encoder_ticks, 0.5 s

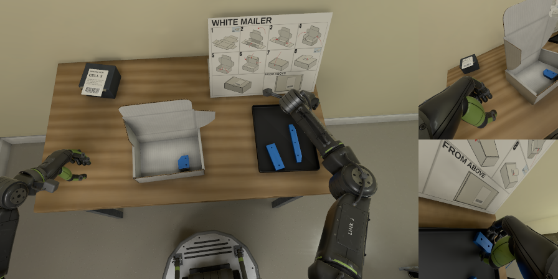R joints 73 38 -81 57 38 -78 63, 624 -423 20, -18 -21 -96, 74 -67 1, 32, tips 15 24 124, 21 70 125, 4 72 125, -13 73 121, -28 75 109. L joints 20 70 -8 107 85 -67 16, 460 345 141, -5 -33 -94, -99 17 -1, 26, tips 15 -26 124, 21 -67 125, 4 -67 126, -12 -67 121, -27 -70 109. Torso joints 426. Base. Camera 208 -12 938, 35 -5 -93, -13 -99 0
2875,2480,1131,2699,2485,1162,2770,32,15,24,124,21,70,125,4,72,125,-13,73,121,-28,75,109,2275,2845,1959,3266,3017,1285,2228,26,15,-26,124,21,-67,125,4,-67,126,-12,-67,121,-27,-70,109,426,0,0,2048

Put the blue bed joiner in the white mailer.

2872,2480,1131,2699,2487,1164,2770,24,15,27,124,21,65,126,4,68,125,-13,68,121,-28,69,109,2278,2843,1957,3265,3016,1283,2228,26,15,-26,124,21,-68,125,4,-68,125,-13,-67,121,-28,-70,109,425,0,0,2048
